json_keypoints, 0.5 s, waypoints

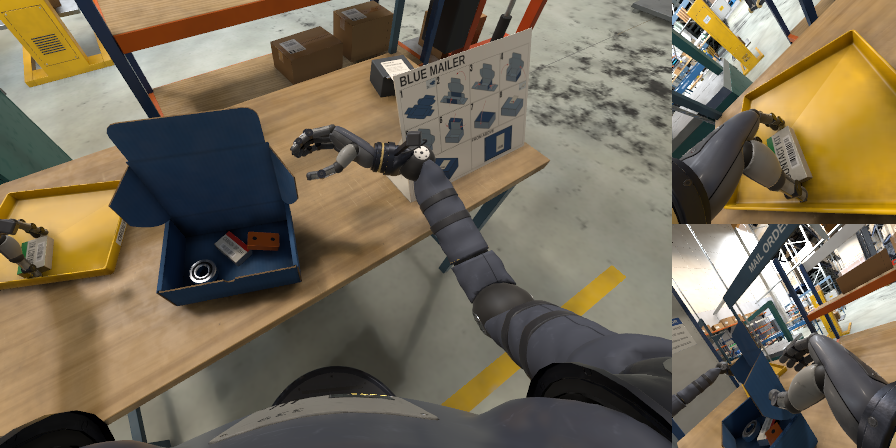R 533 18 1017, -38 91 -19, 83 42 36, 45, tips 15 17 124, 21 77 125, 4 77 125, -12 77 121, -27 80 109. L 481 638 840, 0 0 -100, -93 -36 0, 96, tips 15 12 123, 24 -106 124, 6 -106 125, -10 -40 66, -22 -39 59. Base. Head -5 57. Camera 120 -6 1428, 54 -5 -84, -9 -100 0
{"right": {"points": [578.9, -90.7, 1039.4, 506.4, 4.3, 1005.2, 560.3, 31.7, 1028.5], "thumb": [14.8, 17.0, 124.1], "index": [21.0, 76.6, 125.3], "middle": [3.9, 77.0, 125.1], "ring": [-12.1, 77.2, 121.2], "little": [-27.4, 79.6, 108.7]}, "left": {"points": [481.1, 637.9, 959.9, 426.5, 616.9, 840.1, 534.7, 658.7, 839.6], "thumb": [15.3, 12.3, 122.9], "index": [24.0, -105.9, 124.2], "middle": [6.4, -106.5, 125.1], "ring": [-9.8, -40.3, 65.7], "little": [-21.7, -38.8, 59.3]}, "base": [0.0, 0.0, 0.000], "head": [-0.087, 0.997]}

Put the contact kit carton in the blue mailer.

{"right": {"points": [578.9, -90.7, 1039.4, 506.4, 4.3, 1005.2, 560.2, 31.7, 1028.5], "thumb": [14.9, 17.0, 124.1], "index": [20.8, 77.4, 124.9], "middle": [3.9, 76.8, 125.1], "ring": [-12.1, 77.3, 121.3], "little": [-27.4, 79.7, 108.7]}, "left": {"points": [480.3, 638.0, 960.7, 430.0, 618.7, 841.0, 529.5, 657.1, 840.5], "thumb": [17.6, 2.3, 125.2], "index": [22.1, -98.9, 126.2], "middle": [3.8, -98.2, 126.3], "ring": [-9.7, -40.5, 66.1], "little": [-21.5, -38.8, 59.2]}}
